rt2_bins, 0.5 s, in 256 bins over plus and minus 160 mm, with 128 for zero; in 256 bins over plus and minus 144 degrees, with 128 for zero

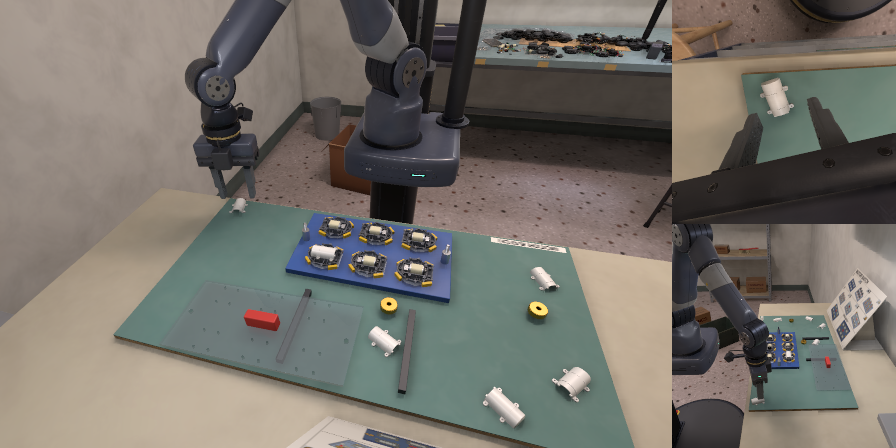R 393 -273 57, 1 1 -100, -24 97 1, 51. Base. Camera 938 105 476, -74 -22 -63, -27 96 -3

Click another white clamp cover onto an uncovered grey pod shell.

0 126 123 121 128 128 128 137 128 128 128
